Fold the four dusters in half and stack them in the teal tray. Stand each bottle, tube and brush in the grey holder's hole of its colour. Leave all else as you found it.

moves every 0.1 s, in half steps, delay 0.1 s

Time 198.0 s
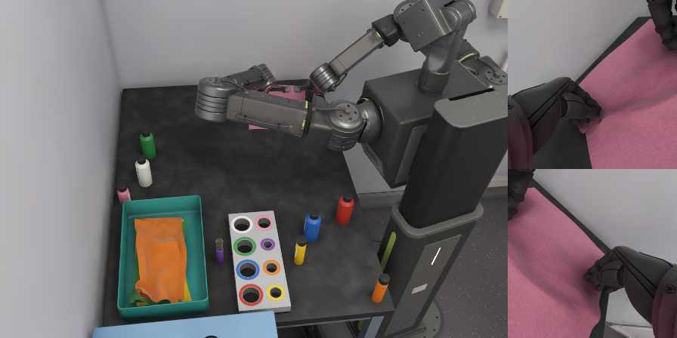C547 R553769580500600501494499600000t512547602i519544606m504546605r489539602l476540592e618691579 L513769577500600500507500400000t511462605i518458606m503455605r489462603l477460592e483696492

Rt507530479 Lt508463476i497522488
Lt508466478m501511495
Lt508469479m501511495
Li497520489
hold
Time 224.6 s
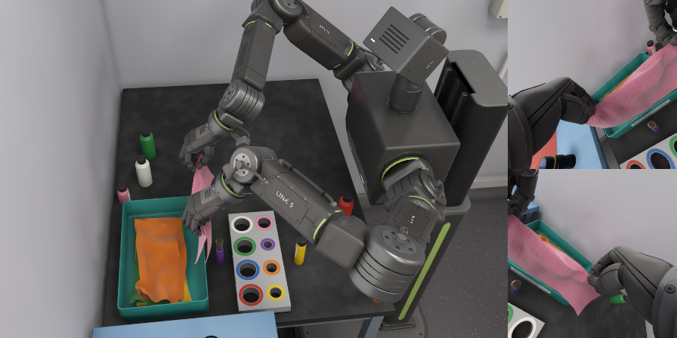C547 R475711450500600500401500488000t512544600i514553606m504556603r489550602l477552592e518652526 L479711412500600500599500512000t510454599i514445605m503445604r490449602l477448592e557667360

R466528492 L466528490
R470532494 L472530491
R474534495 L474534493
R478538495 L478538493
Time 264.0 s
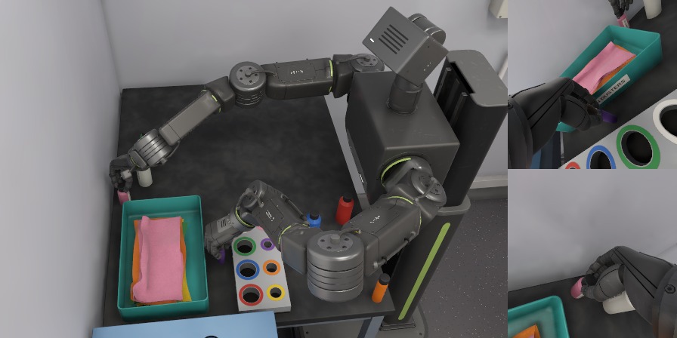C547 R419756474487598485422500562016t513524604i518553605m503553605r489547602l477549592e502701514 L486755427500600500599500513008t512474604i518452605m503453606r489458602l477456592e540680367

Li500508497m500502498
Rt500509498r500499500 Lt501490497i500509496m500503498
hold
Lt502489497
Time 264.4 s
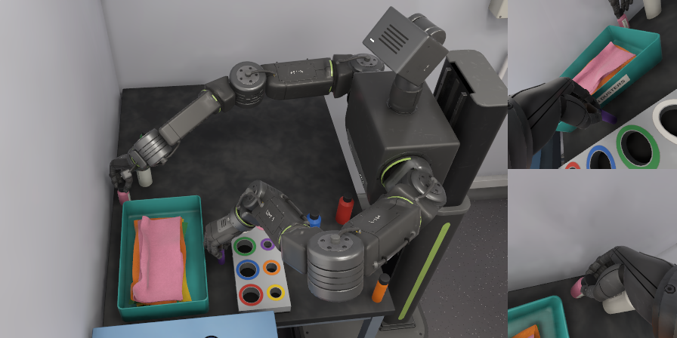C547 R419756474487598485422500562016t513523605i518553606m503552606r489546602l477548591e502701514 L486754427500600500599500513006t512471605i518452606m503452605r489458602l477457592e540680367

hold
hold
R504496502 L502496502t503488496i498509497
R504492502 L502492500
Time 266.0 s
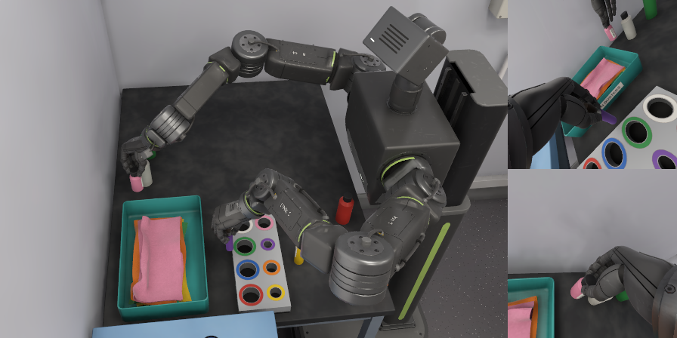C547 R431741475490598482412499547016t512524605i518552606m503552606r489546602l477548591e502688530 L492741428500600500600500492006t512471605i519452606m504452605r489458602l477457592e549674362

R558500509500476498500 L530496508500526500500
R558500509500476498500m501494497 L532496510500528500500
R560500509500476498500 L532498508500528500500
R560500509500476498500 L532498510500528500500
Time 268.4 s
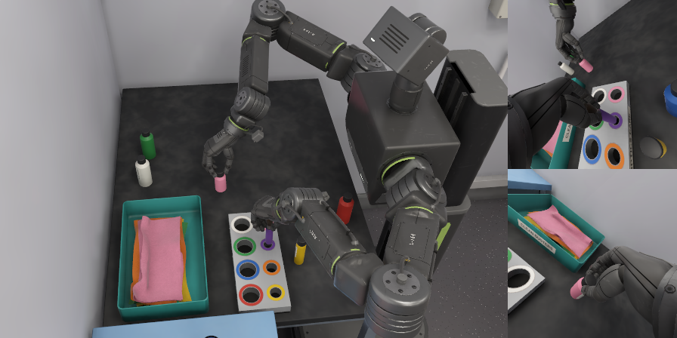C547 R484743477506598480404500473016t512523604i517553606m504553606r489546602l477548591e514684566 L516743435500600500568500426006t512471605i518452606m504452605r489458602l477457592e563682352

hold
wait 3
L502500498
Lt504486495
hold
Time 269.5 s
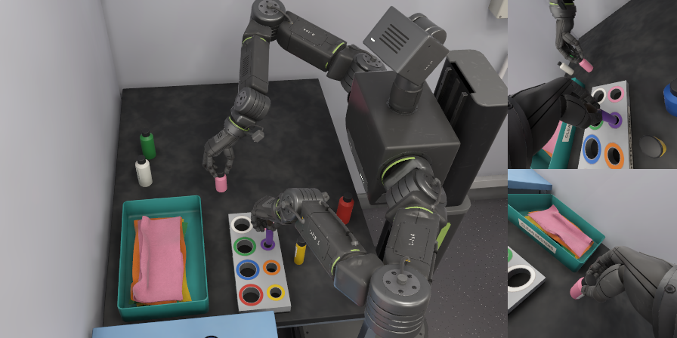C547 R484743477506598481404500473016t512523604i517553606m504553606r489546602l477548591e514684566 L516743435500600500567500426006t512471605i518452606m504452605r489458602l477457592e563682352

L500508502502500504500
L500510500
L500512500502500502500e498518498
L502512502e496522498
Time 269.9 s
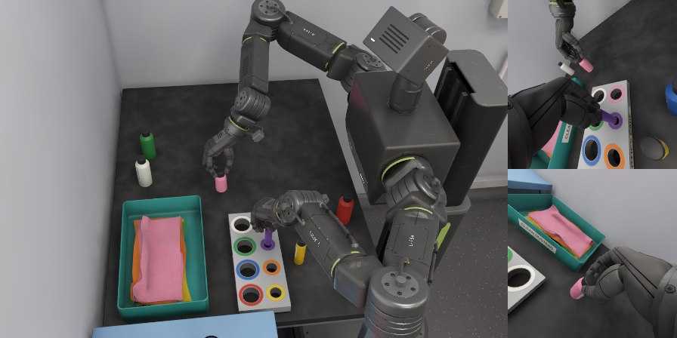C547 R484743477506598481404500473016t512523604i517553606m504553606r489546602l477548591e514684566 L516745435499600501567502426006t513471605i518452606m504452605r489458602l477457592e563683351

L502514502
L502512502
L502512500t503487496m500502500
L502512500
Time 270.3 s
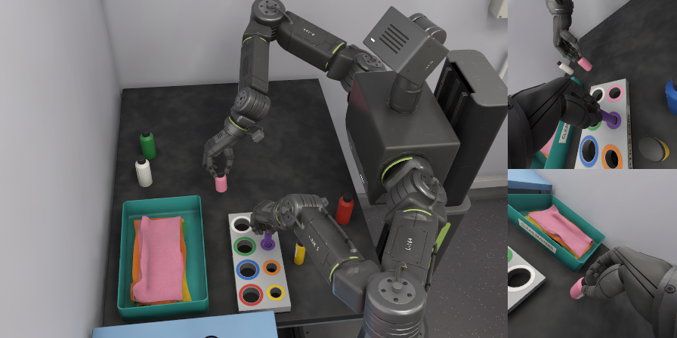C547 R484743477506598481404500473016t512523604i517553606m504553606r489546602l477548591e514684566 L516747435499600502567502426006t513471605i518452606m504452605r489458602l477457592e563687351

Rt501509498i500494498m500495498 L504512500
L504514502
L504512502
L502512502
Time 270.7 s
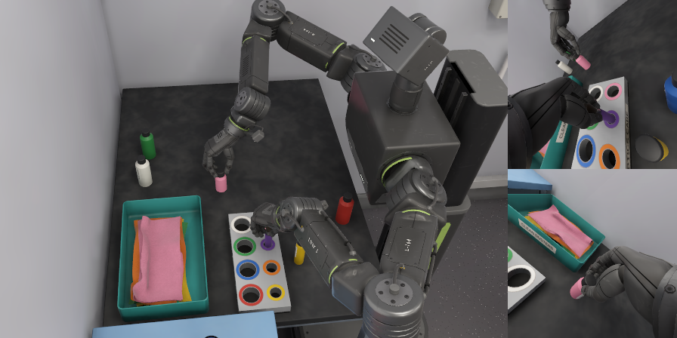C547 R484743477506598481404500473016t512523604i518552605m504552606r489546602l477548591e514684566 L516749435499600502567502426006t512471605i518452606m504452606r489458602l477457592e562688351

L502512500
L504512500
L504512500
L504512502500500502500
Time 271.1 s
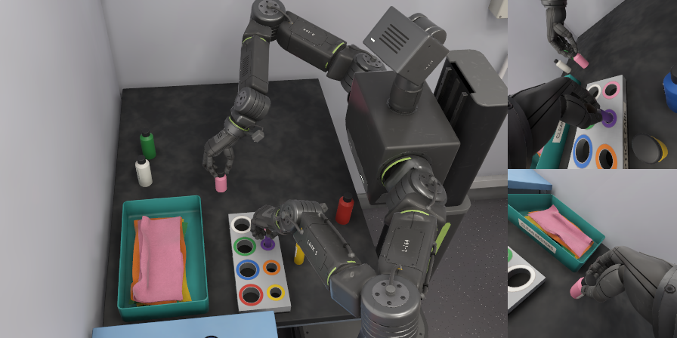C547 R484743477506598481404500473016t512523604i518552605m504552606r489546602l477548591e514684566 L516752435499600502567502426006t512471605i518452606m504452606r489458602l477457592e562689351

L502512502
L502498500500500500500
hold
hold
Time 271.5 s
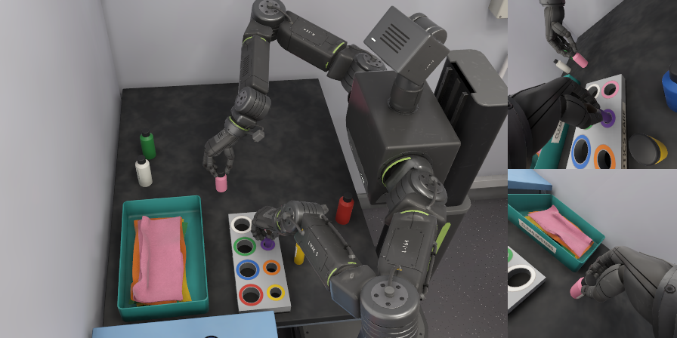C547 R485743477506598480404500473016t512523604i518552605m504552606r489546602l477548591e514684566 L516753435498600502567503426006t513472605i518452606m504452605r489458602l477457592e562690351

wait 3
Lt501491497i499508497m500501499
Lt500498500i500502500m500501500
Lt500501500i500499500m500499500r500499500l500499500
Lt500501500i500499500m500498500r500498500l500498500
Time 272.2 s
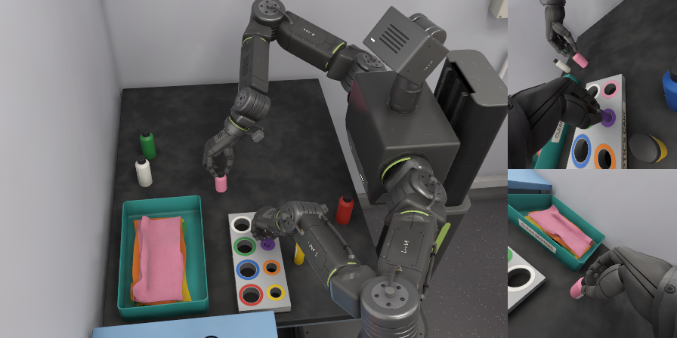C547 R484743477506598481404500473016t512523604i518552605m504552606r489546602l477548591e514684566 L516752435498600502567503426007t512472605i518452606m504452606r489458602l477457592e562690351

Lt501502500i500498500m500497500r500497500l500497500
Lt501502500i500498500m500497500r500497500l500497500
Lt500506499i500493499m500493500r500491500l500491500
Lt500510499i500489499m500489499r500486500l499484500
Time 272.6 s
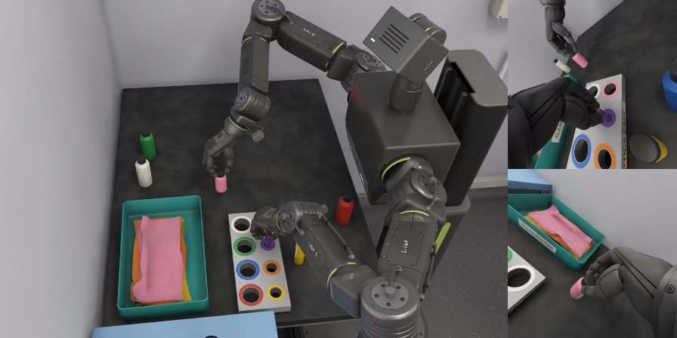C547 R484743477506598481404500473016t512523604i518552605m504552606r489546602l477548591e514684566 L516753435498600502567503426012t513475605i518449606m503449606r489455602l477454592e562690351

Rt502510498 Lt500508500m500491500l500485500
Lt500504500r500491500l500490500
Lm500498500r500494500l501496500
hold
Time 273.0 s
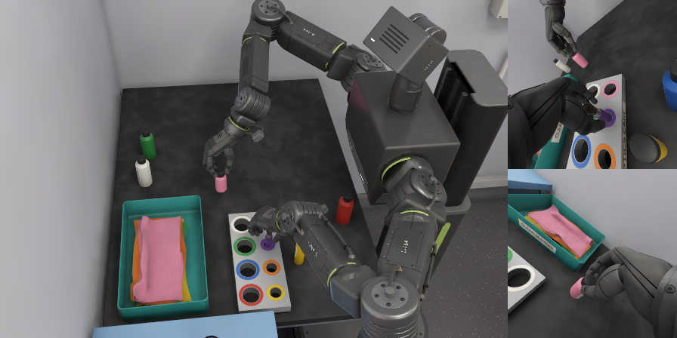C547 R484743477506598481404500473016t513523604i518552605m504552606r489546602l477548591e514684566 L516752435498600502567503426031t512483605i518439605m503439605r489441602l476438592e562690351

hold
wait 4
L502496502
R504498498502500502500 L502490502498500500500
R508498496504498504500 L502480502496500498500
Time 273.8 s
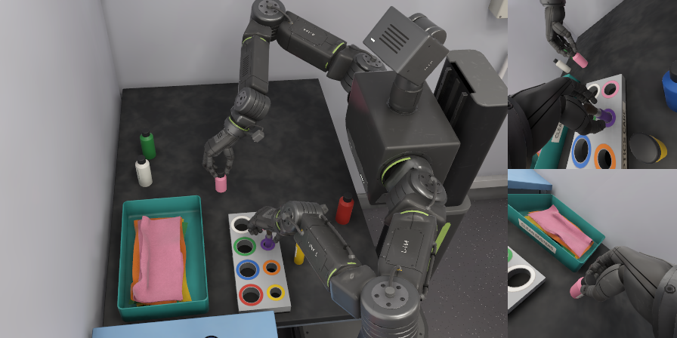C547 R484743477506598481404500473016t514523604i518552605m504552606r489546602l477548591e514684566 L516752435498600502567503426032t512483604i518439605m503438605r489438602l477436592e562690351

R512498493506496506500 L502472500
R519498487506494506500t500510497 L502464500498500498500
R527496481504492504500 L502458500498500498500
R537496474502488502500 L500454498
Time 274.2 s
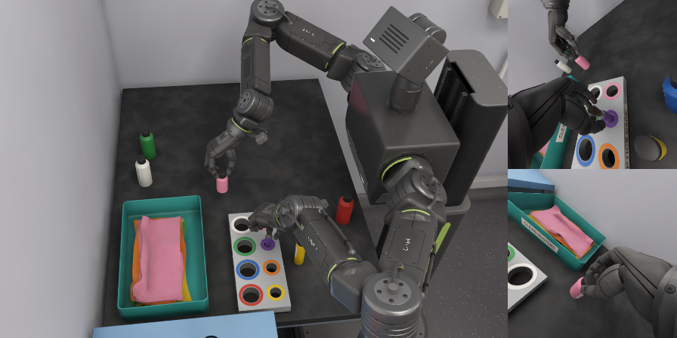C547 R486743476503599483404498471016t513523604i518552605m504552606r489546602l477548591e513683564 L516748435499600500567501426032t512483604i518439605m503438605r489438602l477436592e562687351

R546496468500484500500 L500454494500498500500
R550498465500482500500 L503460484
R548498462500482500500 L503464474500496500500
R548500460500484500500 L504470458500494500500
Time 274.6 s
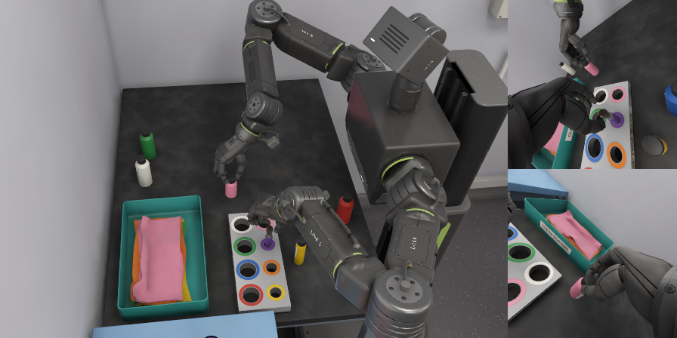C547 R493743471504599484407498463016t513523604i518552605m504552606r489546602l477548591e512683560 L516740434500600500568500427032t512483604i518439605m503438605r489438602l477436592e565685350

R546500460500486500500 L503474448500492500500
R544500460498486500500t499509498 L505478440500490500500
R542500460498486500500 L505484438498490500500
R540500462500486500500 L505490440498492500500
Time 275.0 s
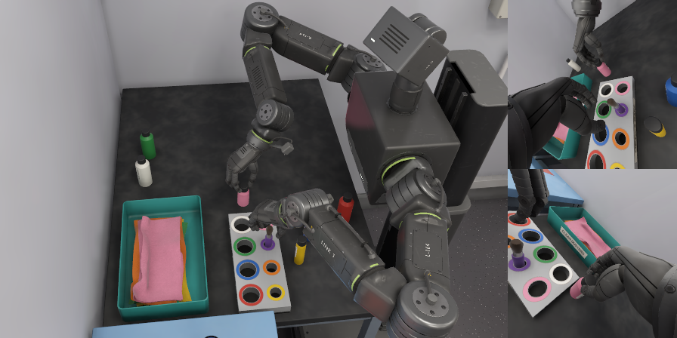C547 R501743464505599485411498455016t513523604i518552605m504552606r489546602l477548591e509682554 L516736425500600501571501430032t512483604i518439605m503438605r489438602l477436592e575688347

R538500466500488500500 L505494442498492500500
R536502470500488500500e490494463 L507498444500492500500
R536504472498488500500 L507498444500492500500
R533504476498490500500 L507498448
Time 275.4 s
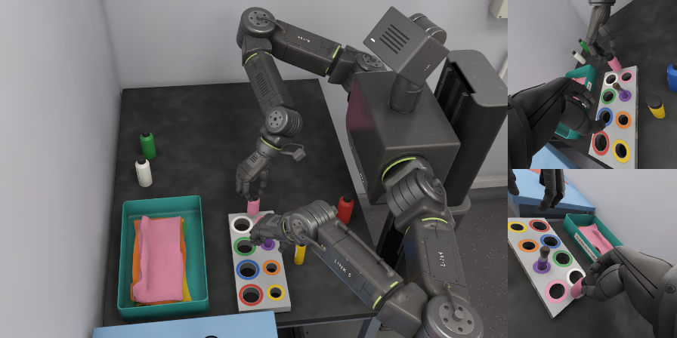C547 R507743457506599485415498448016t512523604i518552605m504552606r489546602l477548591e506682547 L517735414499600500575501433032t512483604i518439605m503438605r489438602l477436592e586695345

R529504478500492500500 L505498452498494500500
R521502483500494500500 L504500462
R517502487500494500500 L504500470498496500500
R512502493t501510498 L503498480
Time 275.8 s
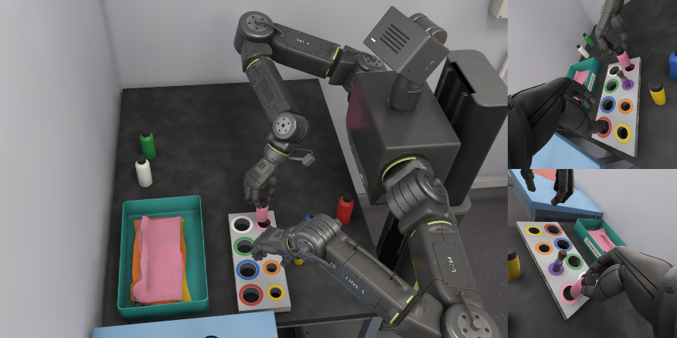C547 R513744453507599486418497444016t512523604i518552605m504552606r489546602l477548591e505682542 L518735406499600500577501436032t512483604i518439605m503438605r489438602l477436592e593700344

L503498488500498500500
R504500500500498500500
hold
hold
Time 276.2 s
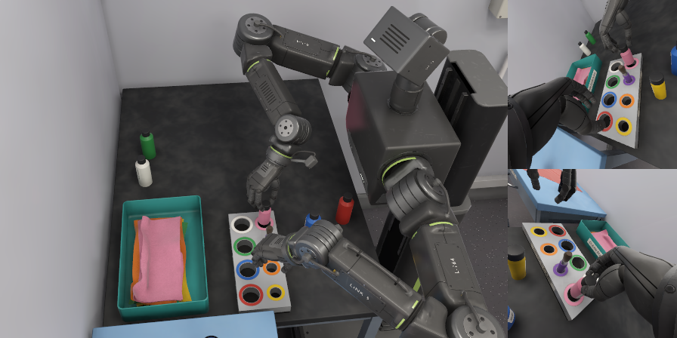C547 R514745451507599486419497442016t512523605i518552605m504552606r489546602l477548591e505682540 L518735402499600500578501437032t512483604i518439605m503438605r489438602l477436592e596701344

R502498502
L502498502
hold
L500496502
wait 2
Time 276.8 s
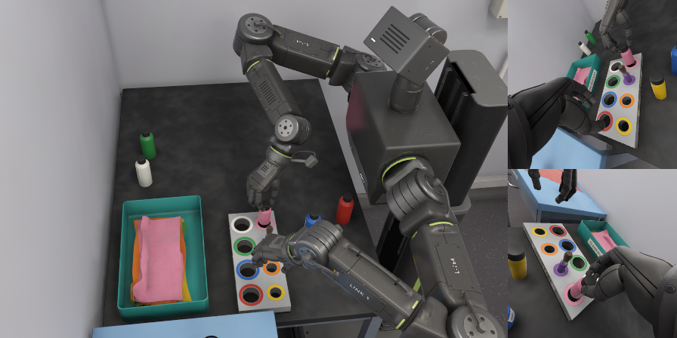C547 R514745451507599486419498442016t512523605i518552605m504552606r489546602l477548591e505682540 L518734402500600500578501437032t512483604i518439605m503438605r489438602l477436592e596701344

hold
R502500502
R502502504500500498500
R500506504500500496500
R500508504
R500510502500500496500
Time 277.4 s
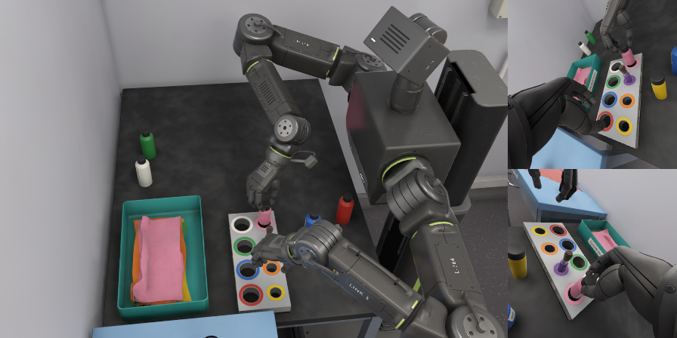C547 R514745452508599486419499442016t512523605i518552605m504552606r489546602l477548591e505682541 L518734402500600500578501437032t512483604i518439605m503438605r489438602l477436592e595701344

R502510502
R502512502
R502512502
R502514502
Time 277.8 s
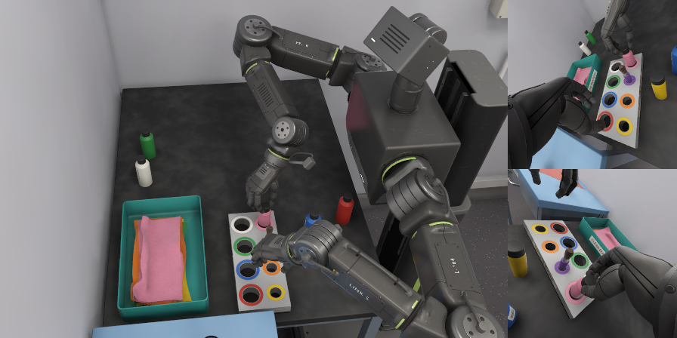C547 R514747452510599486419500442016t512523605i518552605m504552606r489546602l477548591e504684541 L518734402500600500578501437032t512483604i518439605m503438605r489438602l477436592e595701344

R502514502
R502514502
R502512502
R502512502
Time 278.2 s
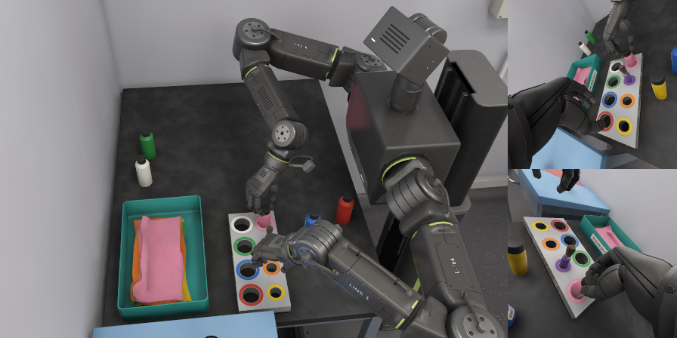C547 R514750452510599486419500442016t512523605i518552605m504552606r489546602l477548591e504686540 L518734402500600500578501437032t512483604i518439605m503438605r489438602l477436592e595701344

R502512502
R502512502
R502512502
R502512502
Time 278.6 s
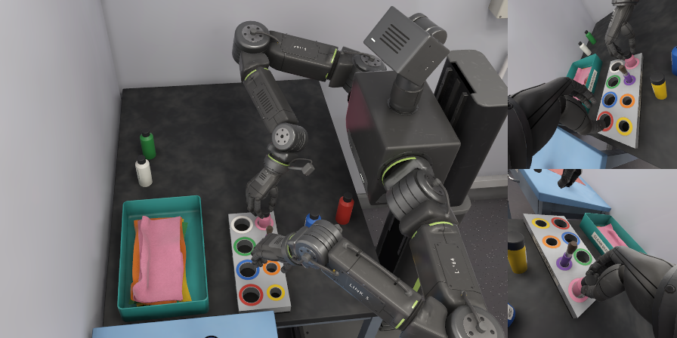C547 R514752452510599486419500442016t512523605i518552605m504552606r489546602l477548591e503688540 L518734402500600500578501437032t512483604i518439605m503438605r489438602l477436592e595701344

hold
hold
Rt502511497
Rt502512497i499494498
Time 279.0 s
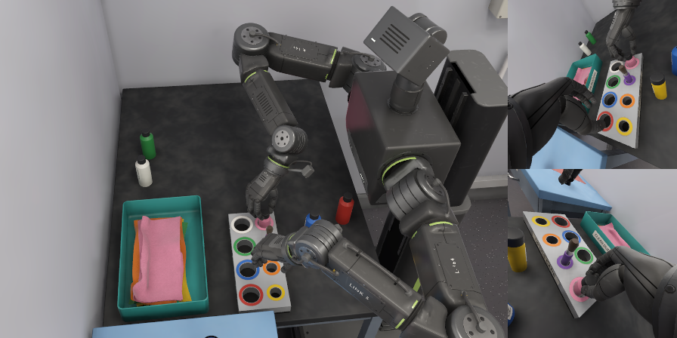C547 R514754452510599486419500442016t512523605i518552605m504552606r489546602l477548591e503689540 L518734402500600500578501437032t512483604i518439605m503438605r489438602l477436592e595701344

Rt502513496i499493497
Rt501509498i500495499m500497499
Rt500502500i500499500m500499500
Rt500499500i500501500m500501500r500501500l500501500
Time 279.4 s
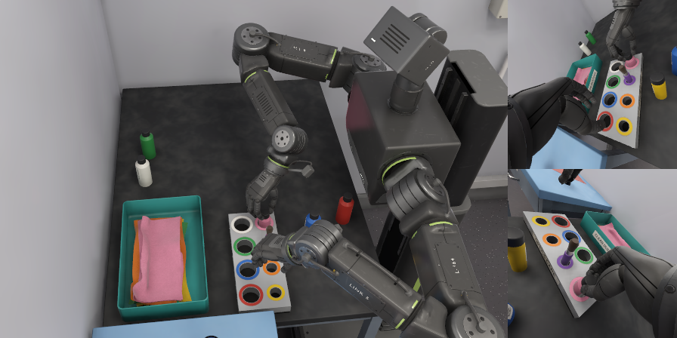C547 R514754452510599486419500442016t513523604i517553605m504552606r489546602l477548591e503689540 L518734402500600500578501437032t512483604i518439605m503438605r489438602l477436592e595701344

Rt500498500i500501500m500502500r500502500l500502500
Rt500498500i500502500m500502500r500503500l500503500
Rt500498500i500503500m500503500r500503500l500503500
Rt500494500i500507500m500508500r500508500l499509500
Rt500493500i500509500m500510500r500512500l500514500
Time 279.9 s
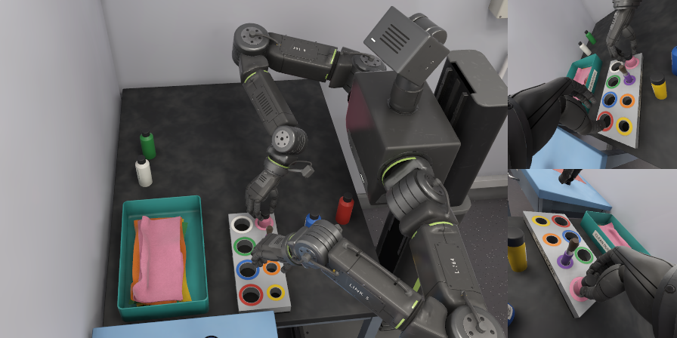C547 R514754452510599486419500442022t513520605i518555605m504555606r489549602l477551591e503689540 L518734402500600500578501437032t512483604i518439605m503438605r489438602l477436592e595701344

Rl500512500
Rr500510500l501508500
hold
hold
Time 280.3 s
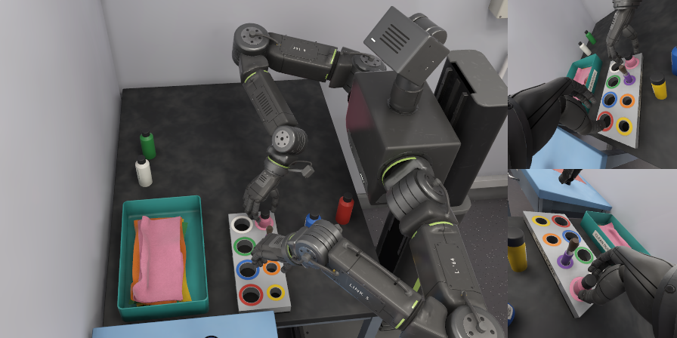C547 R514754452510599486419500442037t513514605i518564606m504564606r489562602l476565592e503689540 L518734402500600500578501437032t512483604i518439605m503438605r489438602l477436592e595701344

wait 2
Rt500501500
R502496502
R502492502
R502484502
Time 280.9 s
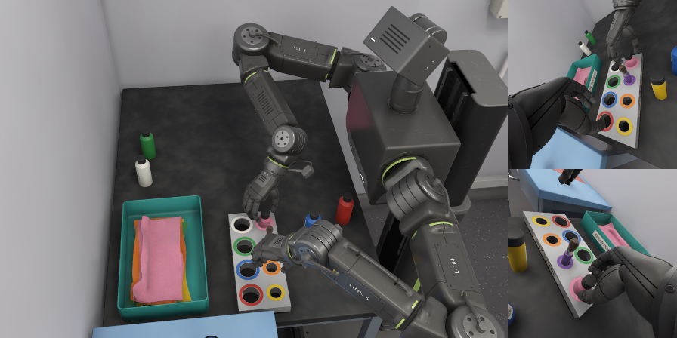C547 R514754452510599486419500442038t513514605i518564606m504565606r489565602l477566592e503689540 L518734402500600500578501437032t512483604i518439605m503438605r489438602l477436592e595701344

R502478502
R500472504
R500466504
R500464504500502502500
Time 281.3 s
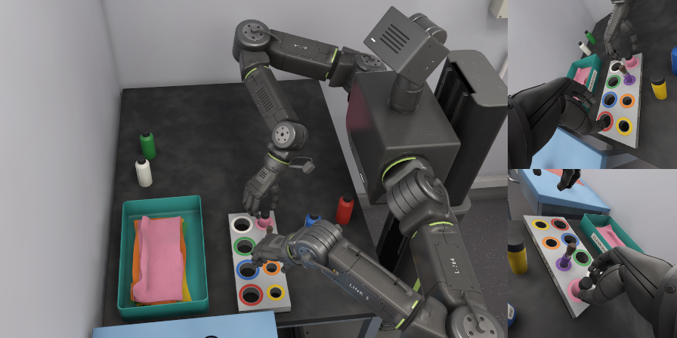C547 R514750452510599486419500442037t513514605i518564606m504565606r489565602l477566592e504687541 L518734402500600500578501437032t512483604i518439605m503438605r489438602l477436592e595701344

R496464508
R485464517502504502500e513468519
R469464526504506502500
R452464538504510502500
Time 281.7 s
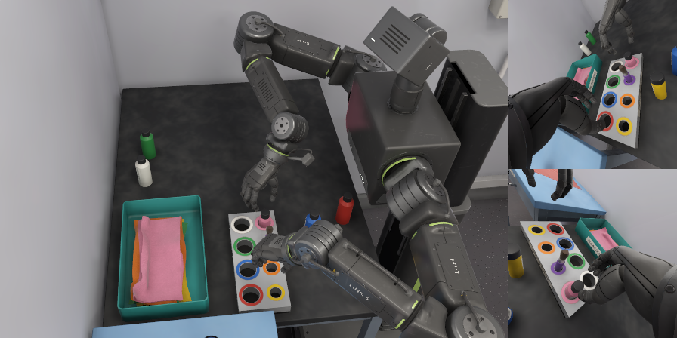C547 R512744453509599487418500443037t513514605i518564606m504565606r489565602l477566592e505682543 L518734402500600500578501437032t512483604i518439605m503438605r489438602l477436592e595701344

R440466545506512502500
R433472549506512504500
R433478547506512504500
R436484545504512504500 L502500502
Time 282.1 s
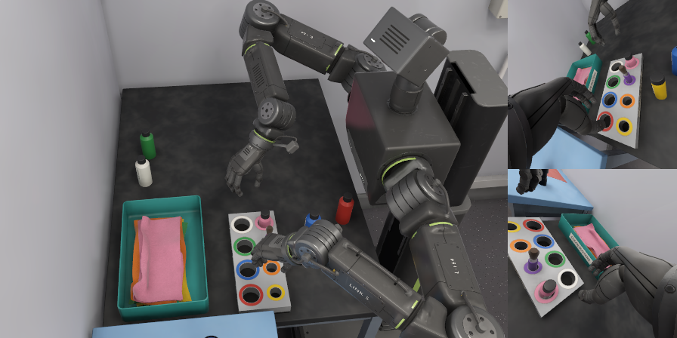C547 R501738461506599489414500449037t513514605i518564606m504565606r489565602l477566592e509678550 L518734402500600500578501437032t512483604i518439605m503438605r489438602l477436592e595701344

R436486543504512502500
R438488541504512502500
R436488541504512502500
R436490541504512502500e511496521
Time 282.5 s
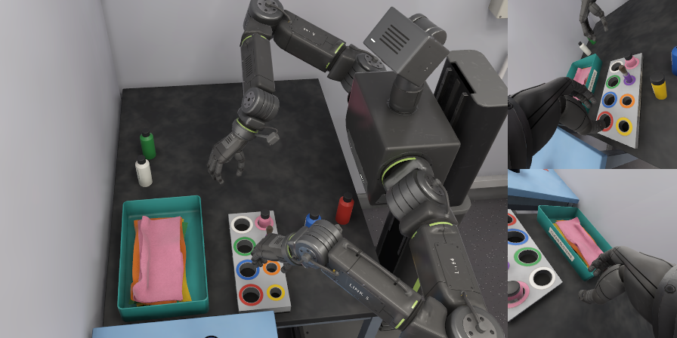C547 R490736468505600491411500455037t513514605i518564606m504565606r489565602l477566592e511678557 L518734402500600500578501437032t512483604i518439605m503438605r489438602l477436592e595701344

R434490541504510502500
R434490541504510504500
R434490539504512504500
R432492538504512502500
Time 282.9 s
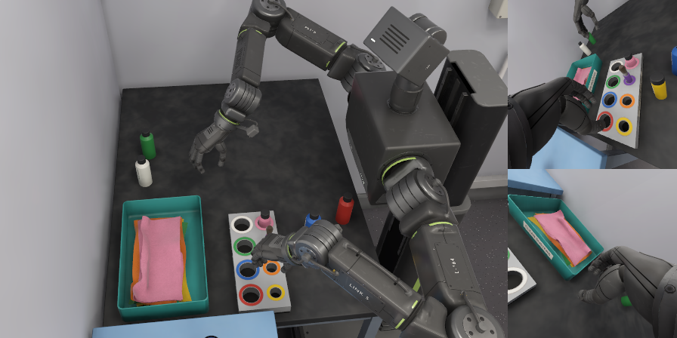C547 R478734475503600493408500461037t513514605i518564606m504565606r489565602l477566592e513677561 L518734402500600500578501437032t512483604i518439605m503438605r489438602l477436592e595701344

R432494536504512502500 L502498502
R432494536504510502500
R432496534504510502500
R430496532504510502500
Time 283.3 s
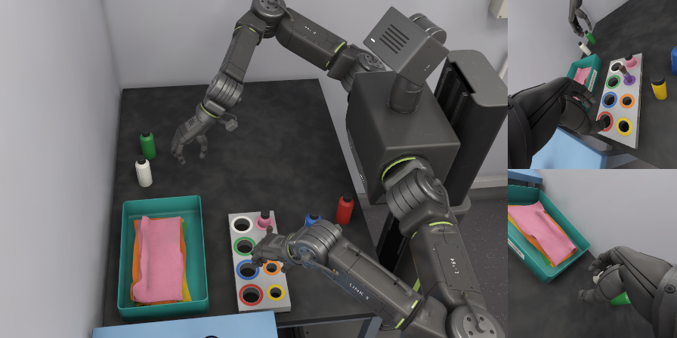C547 R465733481502600496406500467037t513514605i518564606m504565606r489565602l477566592e514678562 L518734403500600500578501437032t512483604i518439605m503438605r489438602l477436592e595701344

R430496528504512502500
R428498528504512502500e489502481
R424500528504512504500e487502477
R419504526504512504500
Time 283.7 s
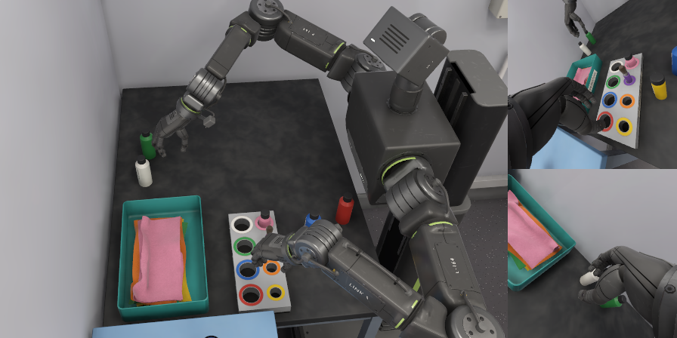C547 R452733486502600498403501474037t513514605i518564606m504565606r489565602l477566592e512679560 L518734403500600500578501437032t512483604i518439605m503438605r489438602l477436592e595701344

R415506526502512502500
R417512524502512502500
R427514520502510502500
R447518515
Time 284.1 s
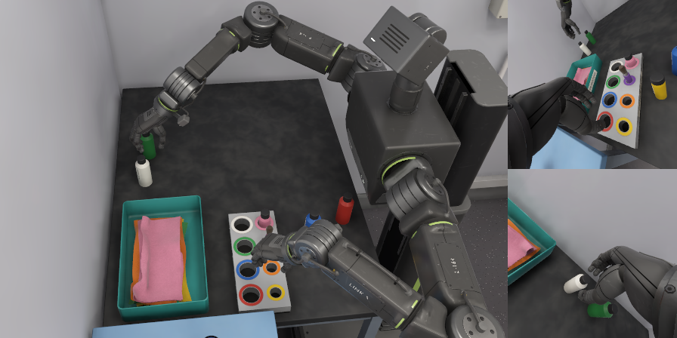C547 R437735491501600499402501481037t513514605i518564606m504565606r489565602l477566592e509681554 L518734403500600500578501437032t512483604i518439605m503438605r489438602l477436592e595701344

R466524508502504502500
R484534505
R492542502
R498544502
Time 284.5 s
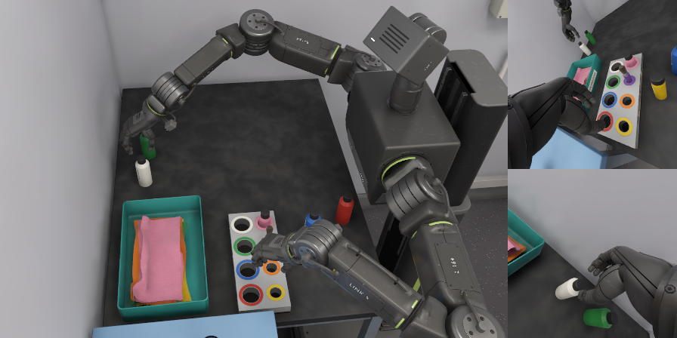C547 R431740492501600500401501483037t513514605i518564606m504565606r489565602l477566592e507685550 L518734403500600500578501437032t512483604i518439605m503438605r489438602l477436592e596701344

R500538502
R502530502
R502522502
R502514502
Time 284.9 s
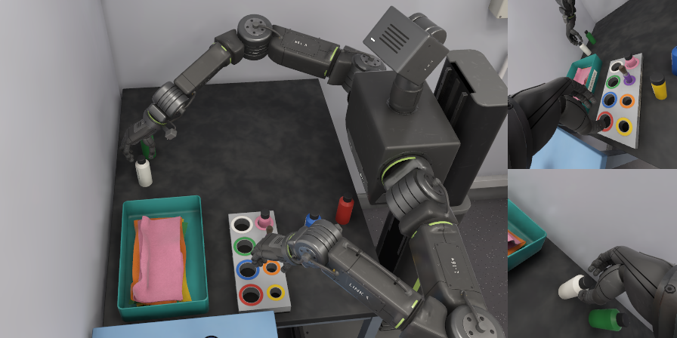C547 R430746492500600501401500483037t513514605i518564606m504565606r489565602l477566592e506688550 L518734403500600500578501437032t512483604i518439605m503438605r489438602l477436592e596701344

R502508502
hold
hold
hold
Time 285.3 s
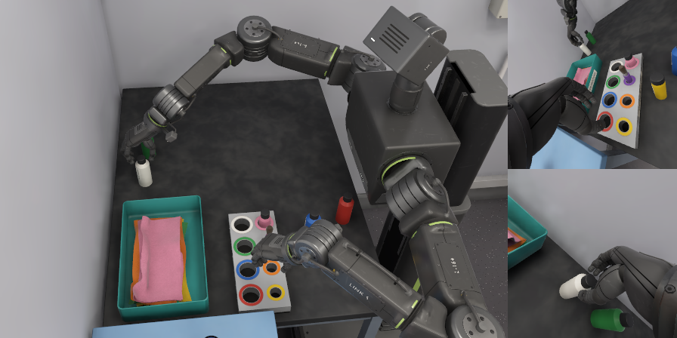C547 R430748492500600500401500483037t513514605i518564606m504565606r489565602l477566592e506689550 L518734403500600500578501437032t512483604i518439605m503438605r489438602l477436592e596701344

R502500500t500504500i500496500m500495500r500496500l500496500
R502500498t500505500i500495500m500494500r500495500l500495500
Rt500505500i500494500m500494500r500494500l500495500
Rt499505500i500494500m500494500r500494500l500495500
Rt499504500i500494500m500494500r500494500l500495500
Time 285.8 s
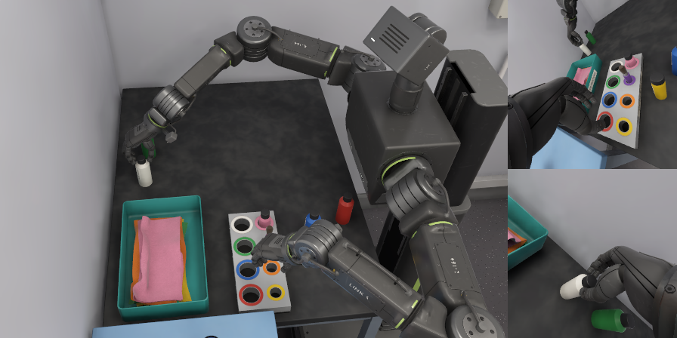C547 R430748492500600500401500483026t513519605i518558606m504558606r489560602l477561592e505689549 L518734403500600500578501437032t512483604i518439605m503438605r489438602l477436592e596701344

Rt500505500i500494500m500494500r500494500l500495500
Rt500505500i500494500m500494499r500494500l500495500
Rt500500499i500494500m500498499r500494500l500495500
Rt501506498i500497499m500497499r500494500l500493500
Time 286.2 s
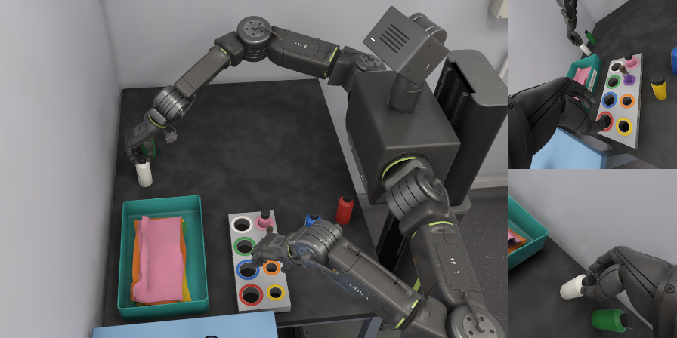C547 R430748492500600500401500483018t512522605i518552606m503553606r489552603l477555592e505689549 L518734403500600500578501437032t512483604i518439605m503438605r489438602l477436592e596701344

Rt501514496i500495497m500497498
Ri500496498
Rt501512497i499495498m500496498
Ri499493498m500495498r500499500l500499500
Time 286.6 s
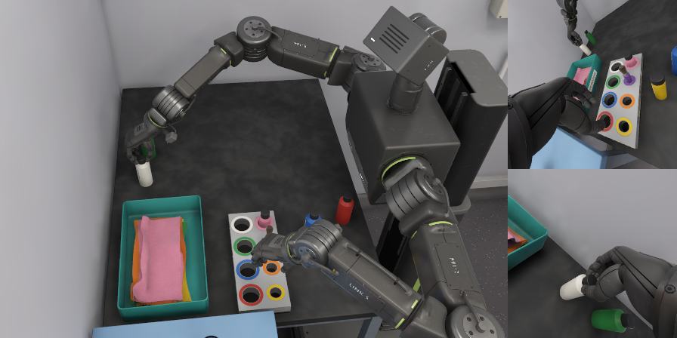C547 R430748492500600500401500483016t513524604i518553605m503553606r489547603l477549592e505689549 L518734403500600500578501437032t512483604i518439605m503438605r489438602l477436592e596701344

hold
hold
R502496502
R502492502
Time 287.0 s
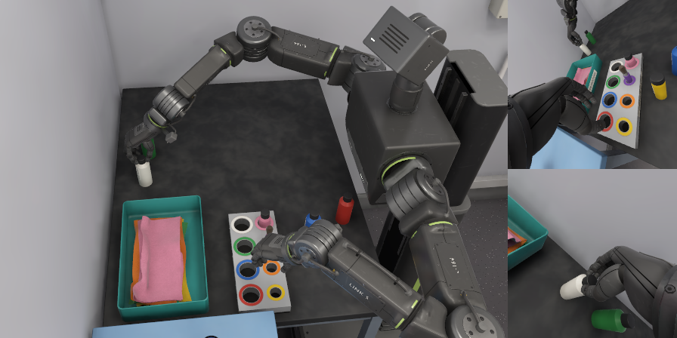C547 R430748492500600500401500483016t513524604i517552605m503553605r489546603l476548592e505689549 L518734403500600500578501437032t512483604i518439605m503438605r489438602l477436592e596701344

R502484502
R504478502
R504472500
R506466500
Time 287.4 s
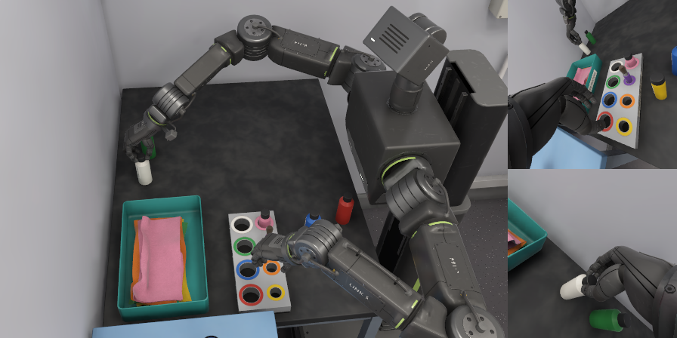C547 R431746492500600500401500483016t513524604i517552605m503553605r489546603l476548592e506688549 L518734403500600500578501437032t512483604i518439605m503438605r489438602l477436592e596701344

R510464501t500513497i500492498
R520462501500498500500t500514496i500491497m501494498
R538462500500494500500t500516495i500490497
R552462499500492500500
